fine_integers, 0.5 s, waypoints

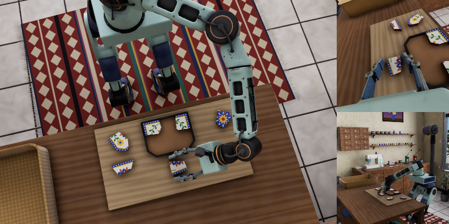R 605 37 46, -4 -73 -68, -100 6 0, 64. Camera 638 -12 1062, -23 7 -97, 27 96 1
60478,3669,4597,16800,-17788,7351,6413

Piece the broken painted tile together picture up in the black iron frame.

60477,3669,4397,16805,-17793,7342,3309
